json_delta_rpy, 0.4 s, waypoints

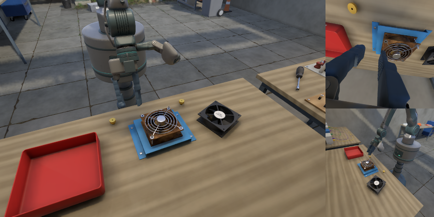R 598 -56 128, 50 -5 -86, 18 98 5, 38. Camera 1027 -149 503, -67 30 -68, 40 92 1

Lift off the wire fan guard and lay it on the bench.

{"arm": {"position": {"x": 53.3, "y": 85.4, "z": -5.7}, "rotation": {"roll": 2.2, "pitch": -17.8, "yaw": 9.1}}}
